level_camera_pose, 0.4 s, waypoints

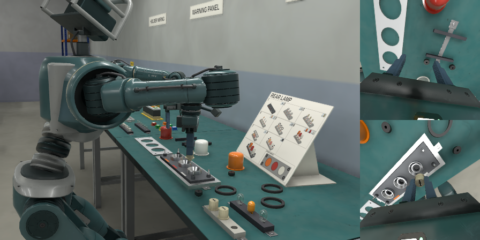R 41 318 1132, 1 100 0, -11 0 -99, 22. L -8 326 1564, 0 100 -1, 92 0 38, 70. Base. Camera 419, 0 19 98, 100 -2 0
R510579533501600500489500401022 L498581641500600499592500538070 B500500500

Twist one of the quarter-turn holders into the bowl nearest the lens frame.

R501581565501600501525500403014 L498583641501600500593499538070
